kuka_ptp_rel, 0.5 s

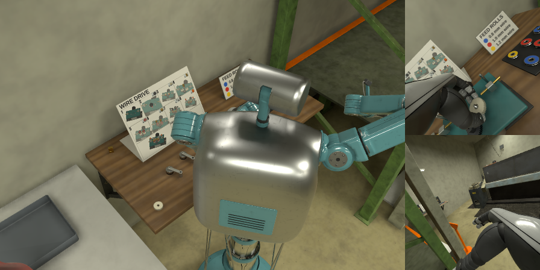R joints -20 123 10 141 -132 98 25, 394 -464 422, 80 -30 -52, -38 -92 -4, 96, tips 15 -12 123, 21 106 124, 4 106 125. L joints 31 1 -41 79 -18 -101 87, 492 134 96, 0 1 -100, -58 -81 0, 32, tips 16 -22 125, 24 -69 125, 6 -69 125. Torso joints 468. Base. Camera -844 -10 1461, 66 15 -73, 22 -98 0

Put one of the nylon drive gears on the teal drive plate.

L: PTP_REL {A1 -0.45, A2 -0.18, A3 -0.06, A4 -1.96, A5 -0.25, A6 2.02, A7 0.84}
L: GRIP(17.4)
L: SET_thumb({thumb_x -1.0, thumb_y 0.1, thumb_z 0.1})
